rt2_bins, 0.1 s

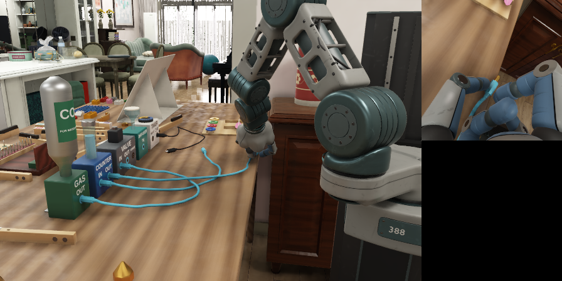R -211 -380 15, -70 -11 -70, 2 98 -18, 16, tips 0 -18 157, 21 0 125, 0 17 157, 24 0 98. Base. Camera 850 -118 380, -89 -35 -29, -37 93 0

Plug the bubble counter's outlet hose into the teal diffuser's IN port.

0 128 128 127 117 128 128 230 128 128 128 128 128 128 128 128 128 128 128 128 128 128 128
